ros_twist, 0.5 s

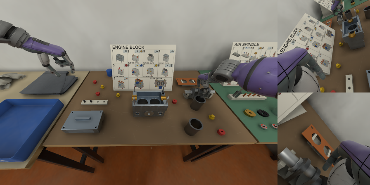R 608 -392 872, 0 -28 -96, 100 1 0, 29, tips 15 16 125, 15 77 125, 6 43 74, -10 40 66. L 531 323 1042, 0 0 -100, -50 86 0, 24, tips 15 -20 124, 15 -74 126, 6 -44 74, -10 -40 66. Base. Head 0 45. Camera 182 0 1265, 71 0 -71, 0 -100 0

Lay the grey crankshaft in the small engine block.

right_twist: {linear: {x: 0.000, y: 0.001, z: -0.050}, angular: {x: 0.00, y: 0.00, z: 0.00}}
right_gripper: {position: 0.029}
right_thumb: {thumb_x: 0.000, thumb_y: 0.000, thumb_z: 0.000}
right_index: {index_x: 0.000, index_y: 0.000, index_z: 0.000}
right_middle: {middle_x: 0.000, middle_y: 0.000, middle_z: 0.000}
right_ring: {ring_x: 0.000, ring_y: 0.000, ring_z: 0.000}
left_twist: {linear: {x: 0.000, y: 0.000, z: 0.000}, angular: {x: 0.00, y: 0.00, z: 0.00}}
left_gripper: {position: 0.024}
left_thumb: {thumb_x: 0.000, thumb_y: 0.000, thumb_z: 0.000}
left_index: {index_x: 0.000, index_y: 0.000, index_z: 0.000}
left_middle: {middle_x: 0.000, middle_y: 0.000, middle_z: 0.000}
left_ring: {ring_x: 0.000, ring_y: 0.000, ring_z: 0.000}
cmd_vel: {linear: {x: 0.000, y: 0.000}, angular: {z: 0.000}}
head: {pan: 0.00, tilt: 0.00}
